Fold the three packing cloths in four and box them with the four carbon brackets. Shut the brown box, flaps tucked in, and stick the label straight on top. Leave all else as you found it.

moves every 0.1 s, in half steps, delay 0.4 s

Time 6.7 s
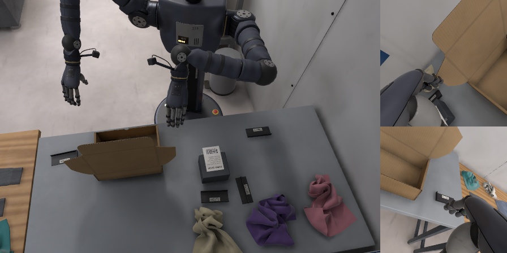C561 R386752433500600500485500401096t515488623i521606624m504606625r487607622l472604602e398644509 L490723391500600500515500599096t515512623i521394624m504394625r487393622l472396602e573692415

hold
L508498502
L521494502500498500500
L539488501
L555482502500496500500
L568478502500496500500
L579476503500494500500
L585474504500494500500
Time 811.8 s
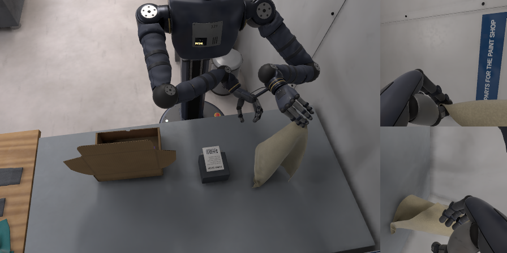C561 R570749399502543410600496500037t515521624i521572625m504573625r487573621l472575609e483703395 L598692362571528435541559569000t513460624i521451625m505451625r488453621l472451610e635728448

R504506497488502503500e505524509 L490500493510508469500
R503506499488502503500 L489498495508508470500
R503508499488502501500e505524509 L491498496508506470500
R505506498490502502500e502528510 L491498496508506470500
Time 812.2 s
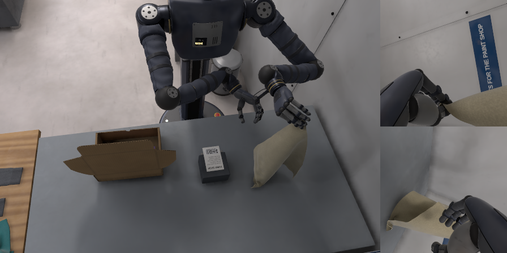C561 R571751399500535406600497499037t515521624i521572625m504573625r487573621l472575609e485709397 L596691360572515433556543570000t513460624i521451625m505451625r488453621l472451610e638724448

R504506497490502502500 L492498494509506473500
R503504499491500500500e500520509 L491500496508506475500
R503504499493500501500e496524509 L495500497504504482500
R500504500e494522508 L496500498503504488500
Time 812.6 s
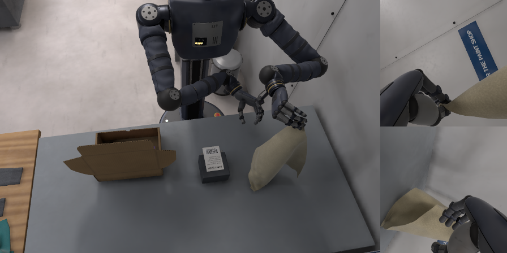C561 R571752398498527404600499498037t515521624i521572625m504573625r487573621l472575609e486713399 L594691358571504430567525570000t513460624i521452625m505451625r488453621l472451610e640720448

R500502500 L498498499
R500500500498500499500 L500498500501500498500
hold
hold
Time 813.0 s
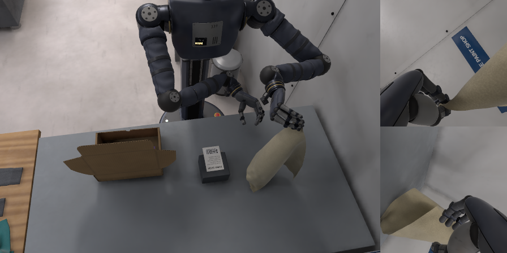C561 R572752398497521402600500497037t515521624i521572625m504573625r487573621l472575609e486718401 L592690357569496428572511568000t513460624i521452625m505451625r488453621l472451610e642716448

hold
hold
hold
hold
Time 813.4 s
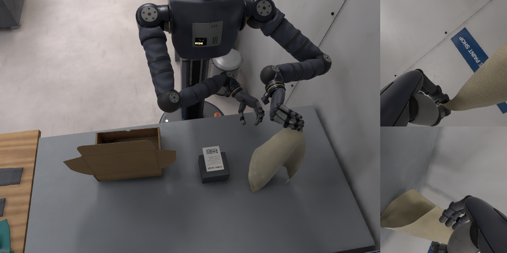C561 R572753397497521402600500497037t515521624i521572625m504573625r487573621l472575609e486720401 L592690357568495427573509568000t513460624i521452625m505451625r488453621l472451610e642715448

hold
hold
hold
hold
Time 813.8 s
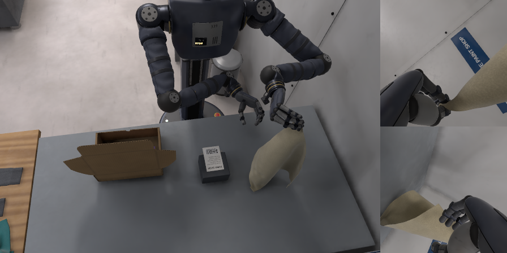C561 R572753398497521402600500497037t515521624i521572625m504573625r487573621l472575609e486720401 L592690357568495427573509568000t513460624i521452625m505451625r488453621l472451610e642716448

hold
hold
hold
hold
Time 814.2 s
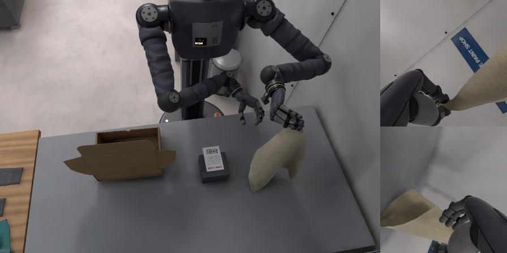C561 R572753398497521402600500497037t515521624i521572625m504573625r487573621l472575609e486720401 L592690357568495427573509568000t513460624i521452625m505451625r488453621l472451610e642716448

hold
hold
hold
hold
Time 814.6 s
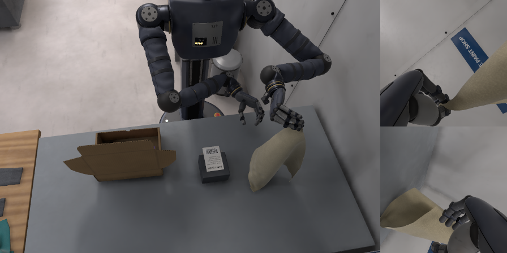C561 R572753398497521402600500497037t515521624i521572625m504573625r487573621l472575609e486720401 L592690357568495427573509568000t513460624i521452625m505451625r488453621l472451610e642716448

hold
hold
hold
hold
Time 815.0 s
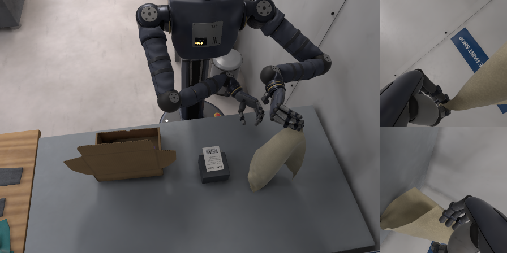C561 R572753398497521402600500497037t515521624i521572625m504573625r487573621l472575609e486720401 L592690357568495427573509568000t513460624i521452625m505451625r488453621l472451610e642716448

hold
hold
hold
hold
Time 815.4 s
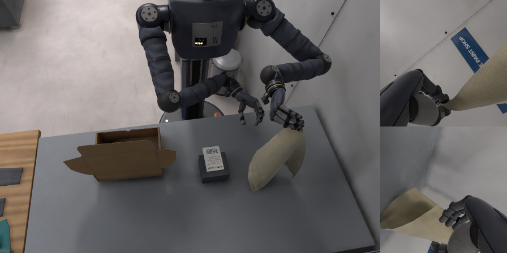C561 R572753398497521402600500497037t515521624i521572625m504573625r487573621l472575609e486720401 L592690357568495427573509568000t513460624i521452625m505451625r488453621l472451610e642716448

hold
hold
hold
hold
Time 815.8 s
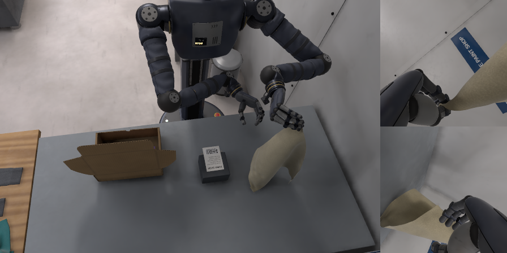C561 R572753398497521402600500497037t515521624i521572625m504573625r487573621l472575609e486720401 L592690357568495427573509568000t513460624i521452625m505451625r488453621l472451610e642716448

hold
hold
hold
hold
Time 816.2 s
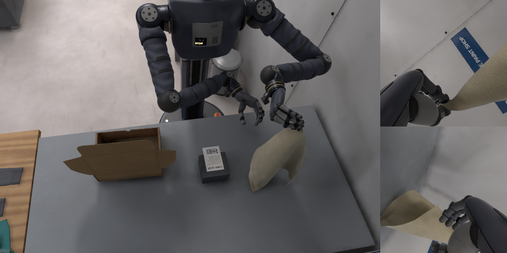C561 R572753398497521402600500497037t515521624i521572625m504573625r487573621l472575609e486720401 L592690357568495427573509568000t513460624i521452625m505451625r488453621l472451610e642716448

hold
hold
hold
hold
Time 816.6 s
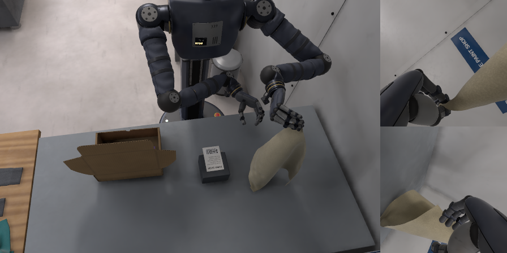C561 R572753398497521402600500497037t515521624i521572625m504573625r487573621l472575609e486720401 L592690357568495427573509568000t513460624i521452625m505451625r488453621l472451610e642716448

hold
hold
hold
hold
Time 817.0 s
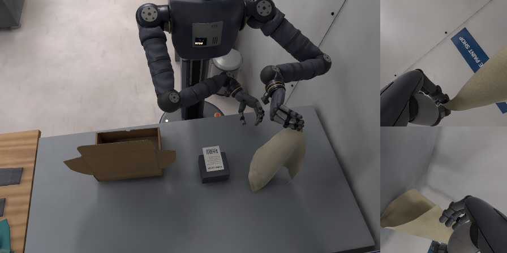C561 R572753398497521402600500497037t515521624i521572625m504573625r487573621l472575609e486720401 L592690357568495427573509568000t513460624i521452625m505451625r488453621l472451610e642716448

hold
hold
hold
hold
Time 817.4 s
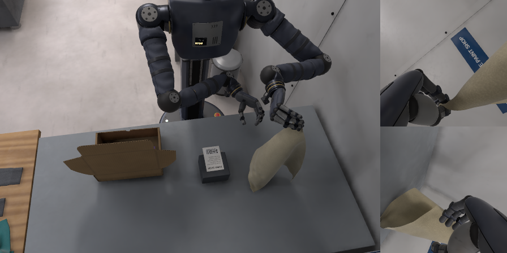C561 R572753398497521402600500497037t515521624i521572625m504573625r487573621l472575609e486720401 L592690357568495427573509568000t513460624i521452625m505451625r488453621l472451610e642716448

Re496508503
Re483534512
Re470562525
Re465572534
R500500500500500500500e467572540
Re471570546
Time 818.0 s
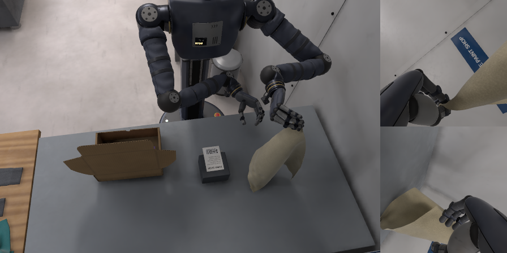C561 R572753398497521402600500497037t515521624i521572625m504573625r487573621l472575609e486720402 L592690357568495427573509568000t513460624i521452625m505451625r488453621l472451610e642716448

Re475568552
Re477566556
R499500502e480562559
Re484558564
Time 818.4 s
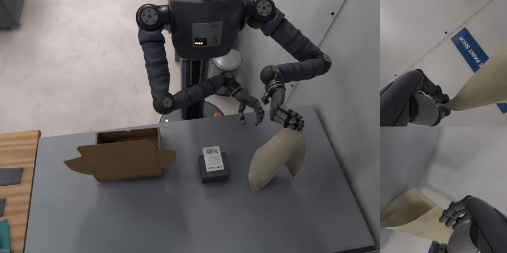C561 R572753397497521402600500497037t515521624i521572625m504573625r487573621l472575609e479734408 L592690357568495427573509568000t513460624i521452625m505451625r488453621l472451610e642715448

Re491538547
hold
hold
hold
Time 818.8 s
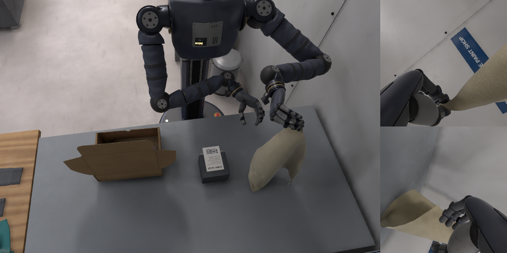C561 R572753397497521402600500497037t515521624i521572625m504573625r487573621l472575609e475748420 L592690357568495427573509568000t513460624i521452625m505451625r488453621l472451610e642716448

hold
hold
hold
hold
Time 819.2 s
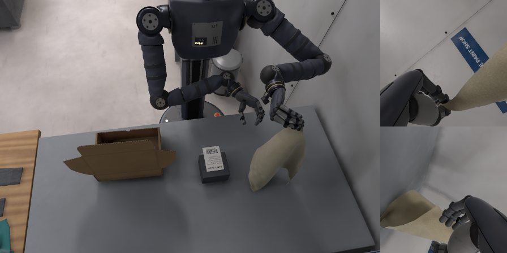C561 R572753398497521402600500497037t515521624i521572625m504573625r487573621l472575609e474753426 L592690357568495427573509568000t513460624i521452625m505451625r488453621l472451610e642715448

hold
hold
hold
hold
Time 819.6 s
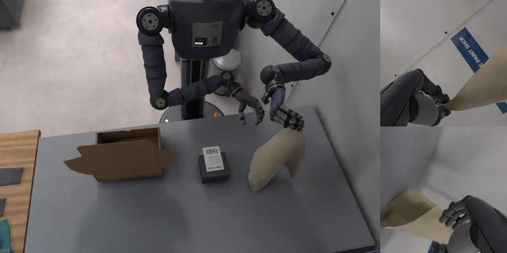C561 R572753398497521402600500497037t515521624i521572625m504573625r487573621l472575609e474753426 L592690357568495427573509568000t513460624i521452625m505451625r488453621l472451610e642716448

hold
hold
hold
hold
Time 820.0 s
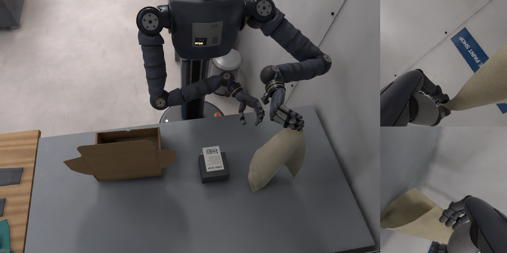C561 R572753397497521402600500497037t515521624i521572625m504573625r487573621l472575609e474753426 L592690357568495427573509568000t513460624i521452625m505451625r488453621l472451610e642716448

hold
hold
hold
hold
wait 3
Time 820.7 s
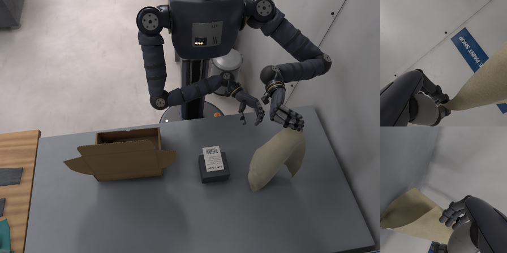C561 R572753398497521402600500497037t515521624i521572625m504573625r487573621l472575609e474753426 L592690357568495427573509568000t513460624i521452625m505451625r488453621l472451610e642716448

hold
hold
hold
hold
hold
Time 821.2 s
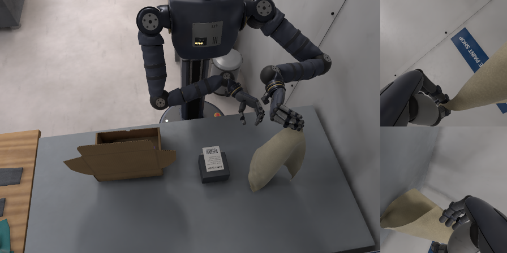C561 R572753398497521402600500497037t515521624i521572625m504573625r487573621l472575609e474753426 L592690357568495427573509568000t513460624i521452625m505451625r488453621l472451610e642716448

hold
hold
hold
hold
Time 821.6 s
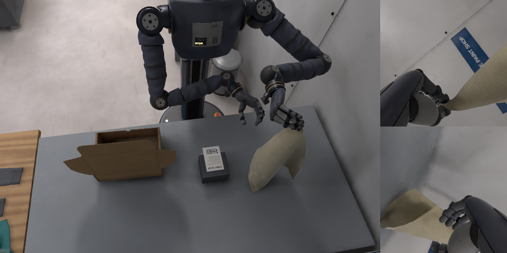C561 R572753398497521402600500497037t515521624i521572625m504573625r487573621l472575609e474753426 L592690357568495427573509568000t513460624i521452625m505451625r488453621l472451610e642716448

hold
hold
hold
hold
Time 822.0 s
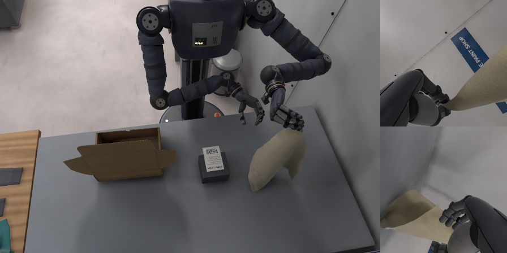C561 R572753398497521402600500497037t515521624i521572625m504573625r487573621l472575609e474753426 L592690357568495427573509568000t513460624i521452625m505451625r488453621l472451610e642716448

hold
hold
hold
R499498497 L496496500501498498500
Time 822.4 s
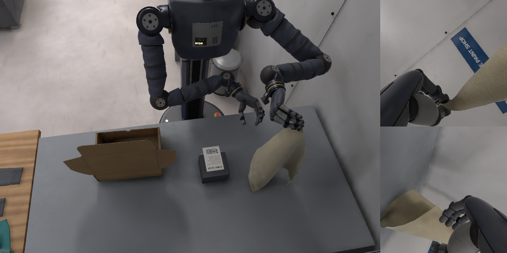C561 R572753398497521402600500497037t515521624i521572625m504573625r487573621l472575609e474753426 L592690357568495427573509568000t513460624i521452625m505451625r488453621l472451610e642716448

R499494497498502499500 L490494497
R500490496496504498500 L485490495500496500500
R501490494496506498500 L481486493500496500500
R500486491495508497500 L478482494500494500500
R501484489495508497500 L475482492500492500500
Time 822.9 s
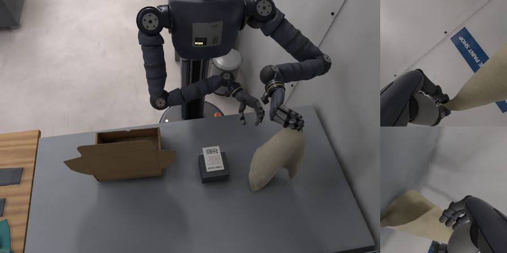C561 R572752397497521402600500496037t515521624i521572625m504573625r487573621l472575609e474753426 L592690357569495428572509569000t513460624i521452625m505451625r488453621l472451610e642715447

R501484489495508497500 L473482491500492500500
R501484489494508499500 L473480491500492500500
R501484489494508499500 L475482492500492500500
R503482490495508497500 L475480492499494497500
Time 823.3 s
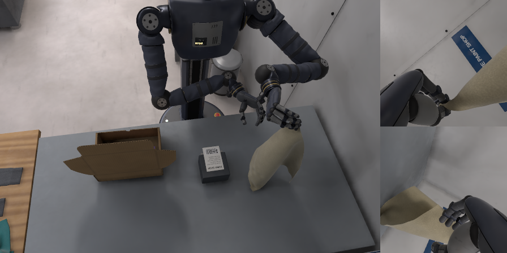C561 R572750396493518402600498492037t515521624i521572625m504573625r487573621l472575609e475753426 L589687356571495430570509571000t513460624i521452625m505451625r488453621l472451610e638716441

R501484489495508497500 L475480492501494498500e469486467
R501484489495508497500 L473480491500492500500e466486465
R501484489495506497500 L473482491500492500500e465486467
R501484489495506497500 L473482491500492500500
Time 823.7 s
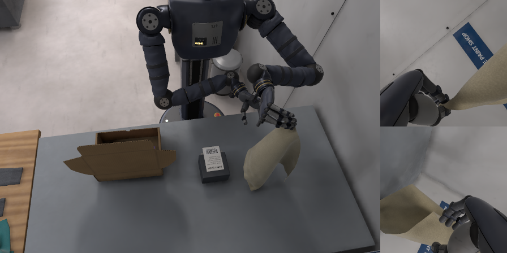C561 R572746393487514402599496486037t515521624i521572625m504573625r487573621l472575609e478752426 L583683354576495435565509575000t513460624i521452625m505451625r488453621l472451610e630715433

R501484489494508499500 L475480492500492500500
R501484489494508499500 L475480492500494500500
R501484489495508497500 L475480492500494500500
R501484489493508496500 L475480492500492500500
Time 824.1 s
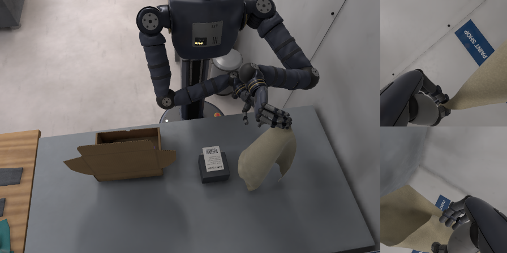C561 R572743391482510402598494481037t515521624i521572625m504573625r487573621l472575609e481752426 L577679352579495439561508579000t513460624i521452625m505451625r488453621l472451610e623712426

R501484489495508497500e515490492 L473482491500492500500
R500484491495508497500e514484485 L473482491498494499500
R503484490495508497500e515480483 L476482490498494499500
R503484490495508497500e514482485 L478480491500492500500
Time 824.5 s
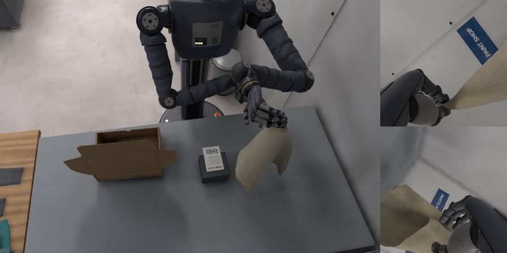C561 R572739388476506403597491475037t515521624i521572625m504573625r487573621l472575609e484751426 L572675351582495443557509582000t513460624i521452625m505451625r488453621l472451610e615710420

R502484492495506497500e512486488 L478482494500492500500
R500488491496506498500 L478486494
R499490493496504498500 L482488496500496500500
R500492496498504499500 L490492497
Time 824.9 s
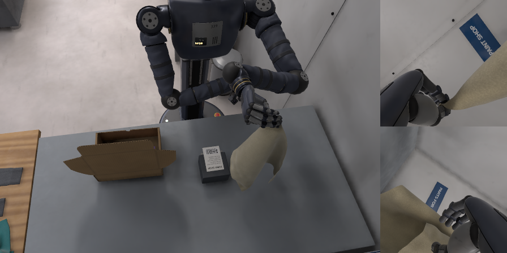C561 R572736386470503405595488470037t515521624i521572625m504573625r487573621l472575609e487748423 L567671349585494448552509585000t513459624i521451625m505450625r488453621l472451610e608707416

hold
L500498500
hold
hold
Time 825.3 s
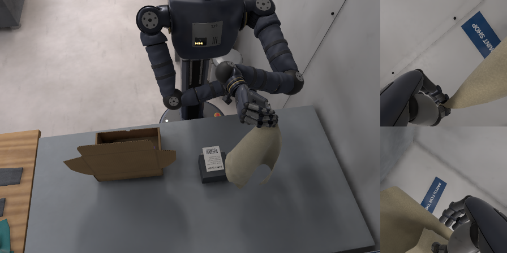C561 R572733385467501406593486467037t515521624i521572625m504573625r487573621l472575609e489746422 L563668348587495452549509587000t513459624i521451625m505450625r488453621l472451610e601704413

hold
hold
hold
hold
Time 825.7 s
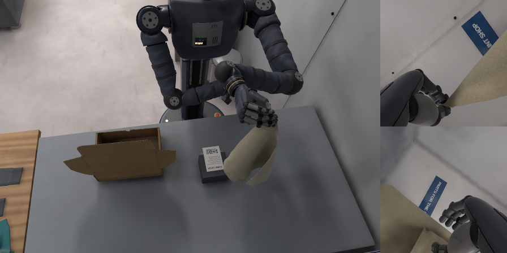C561 R572733384466501406593486466037t515521624i521572625m504573625r487573621l472575609e489746422 L563668348587495452549509587000t513459624i521451625m505450625r488453621l472451610e600703412

hold
hold
hold
hold
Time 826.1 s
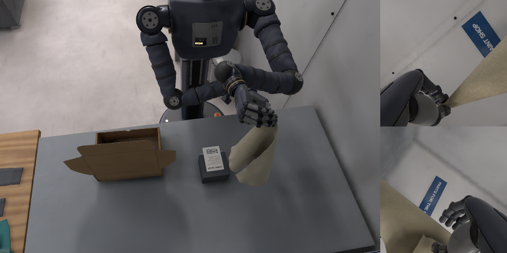C561 R572733384466501406593486466037t515521624i521572625m504573625r487573621l472575609e489746422 L563668348587495451549509587000t513459624i521451625m505450625r488453621l472451610e601703412

hold
hold
hold
hold
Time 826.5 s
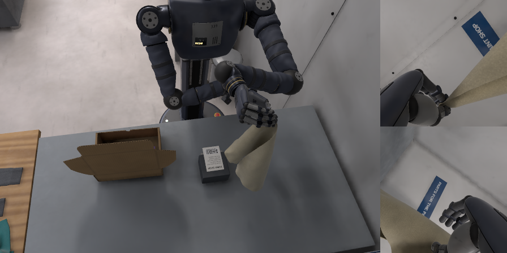C561 R572733384466501406593486466037t515521624i521572625m504573625r487573621l472575609e489746422 L563668348587495451549509587000t513459624i521451625m505450625r488453621l472451610e601703412

hold
hold
hold
hold
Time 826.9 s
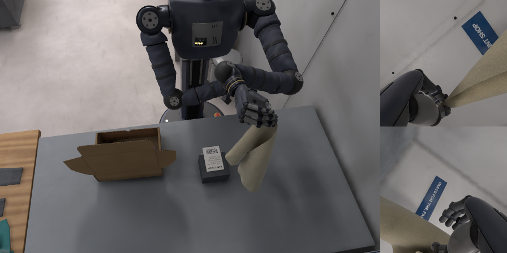C561 R572733384466501406593486466037t515521624i521572625m504573625r487573621l472575609e489746422 L563668348587495452549509587000t513459624i521451625m505450625r488453621l472451610e601703412

hold
hold
hold
hold
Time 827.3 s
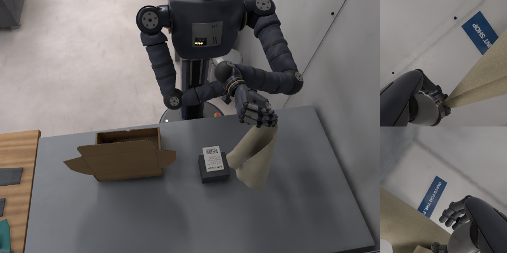C561 R572733384466501406593486466037t515521624i521572625m504573625r487573621l472575609e489746422 L563668348587495452549509587000t513459624i521451625m505450625r488453621l472451610e601703412

hold
hold
hold
hold
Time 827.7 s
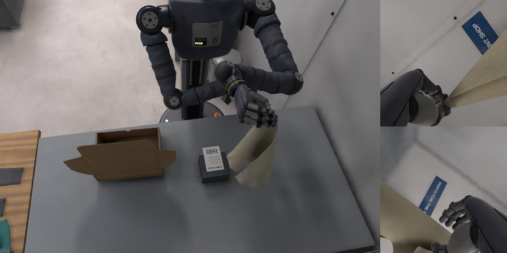C561 R572733384466501406593486466037t515521624i521572625m504573625r487573621l472575609e489746422 L563668348587495452549509587000t513459624i521451625m505450625r488453621l472451610e601703412

hold
hold
hold
hold
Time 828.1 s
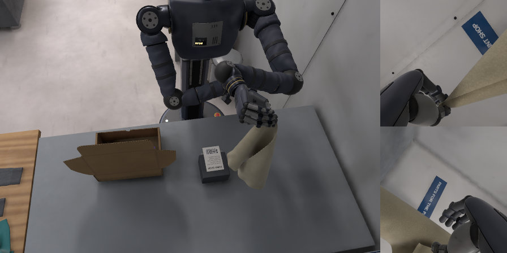C561 R572733384466501406593486466037t515521624i521572625m504573625r487573621l472575609e489746422 L563668348587495452549509587000t513459624i521451625m505450625r488453621l472451610e601703412

hold
hold
hold
hold
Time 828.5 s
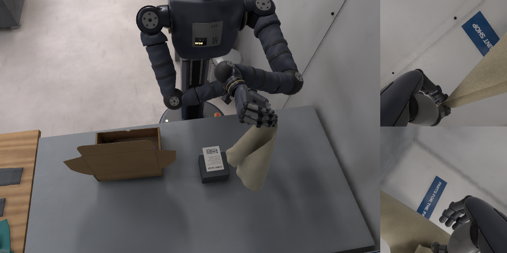C561 R572733384466501406593486466037t515521624i521572625m504573625r487573621l472575609e489746422 L563668348587495451549509587000t513459624i521451625m505450625r488453621l472451610e601703412

hold
hold
hold
hold
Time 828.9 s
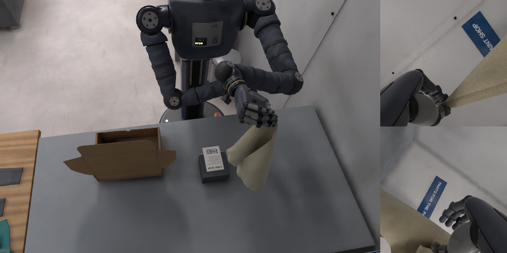C561 R572733384466501406593486466037t515521624i521572625m504573625r487573621l472575609e489746422 L563668348587495451549509587000t513459624i521451625m505450625r488453621l472451610e601703412

hold
hold
hold
hold
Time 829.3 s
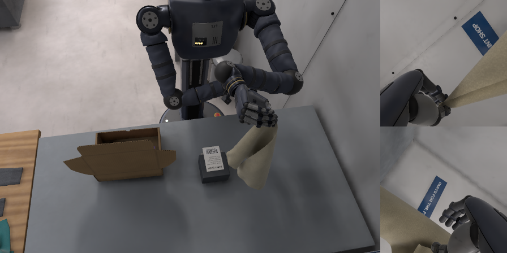C561 R572733384466501406593486466037t515521624i521572625m504573625r487573621l472575609e489746422 L563668348587495452549509587000t513459624i521451625m505450625r488453621l472451610e601703412

hold
hold
hold
hold
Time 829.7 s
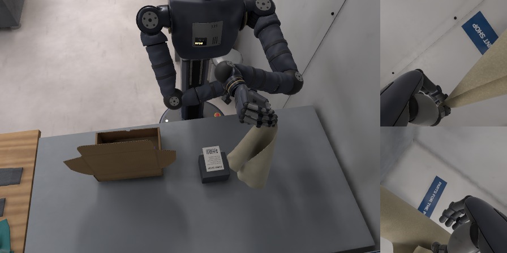C561 R572733384466501406593486466037t515521624i521572625m504573625r487573621l472575609e489746422 L563668348587495452549509587000t513459624i521451625m505450625r488453621l472451610e601703412

hold
hold
hold
hold
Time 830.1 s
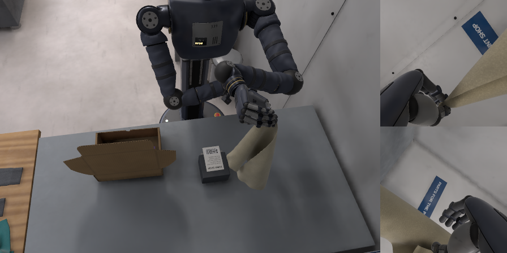C561 R572733384466501406593486466037t515521624i521572625m504573625r487573621l472575609e489746422 L563668348587495452549509587000t513459624i521451625m505450625r488453621l472451610e601703412

hold
hold
hold
hold
